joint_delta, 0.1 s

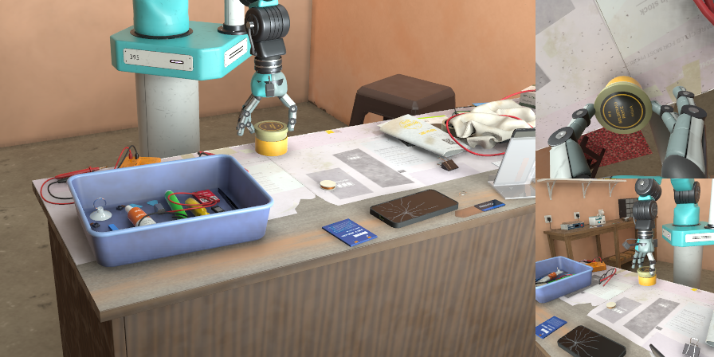R joints -53 52 105 0 20 119, 317 398 799, 3 5 -100, 40 -91 -4, 69, tips 0 -45 121, 19 66 121, 0 38 123, -19 66 122. Camera 1817 883 1392, -87 -28 -41, -32 95 2

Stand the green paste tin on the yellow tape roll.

R499501500500500501485t500513501i500500500m500481499r500501500
